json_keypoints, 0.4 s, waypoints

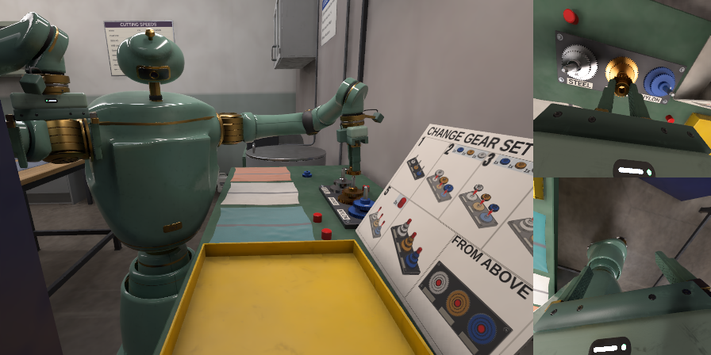R 331 -244 220, 0 0 -100, 0 -100 0, 110. L 479 464 127, 5 9 -99, 84 -55 0, 24. Base. Camera 1017 -241 322, -79 56 -26, 58 81 -1
{"right": {"points": [331.4, -244.4, 339.9, 331.2, -179.4, 219.9, 331.2, -309.4, 220.0]}, "left": {"points": [472.7, 453.7, 246.3, 497.5, 452.4, 126.9, 461.0, 476.3, 127.1]}, "base": [0.0, 0.0, 0.000]}

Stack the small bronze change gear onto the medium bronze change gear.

{"right": {"points": [331.5, -244.5, 339.6, 331.4, -179.5, 219.6, 331.4, -309.5, 219.6]}, "left": {"points": [471.8, 451.8, 236.3, 492.3, 453.4, 116.9, 463.8, 472.0, 117.1]}, "base": [0.0, 0.0, -0.001]}
